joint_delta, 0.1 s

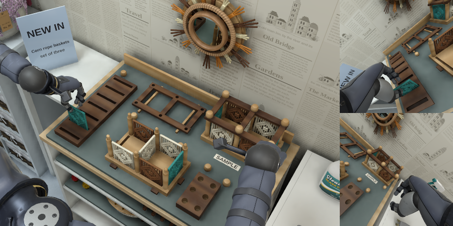R joints 83 75 -78 97 84 -59 8, 568 -397 1017, 1 0 -100, 96 26 1, 9, tips 15 30 124, 15 64 125, 6 44 74, -10 40 66, -21 39 59. L joints 87 58 -102 140 41 -84 96, 426 195 932, 0 0 -100, -99 -15 0, 20, tips 15 -29 125, 24 -64 126, 6 -64 125, -10 -40 66, -22 -39 59. Torso joints 689. Base. Camera -23 -618 1931, 48 43 -76, 68 -74 1

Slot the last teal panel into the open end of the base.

R500500500500500500500501t500500500i500499500m500500500r500500500l500500500 L480497491493473507507495t500495500i500505500m500504500r500500500l501500500 B500500500
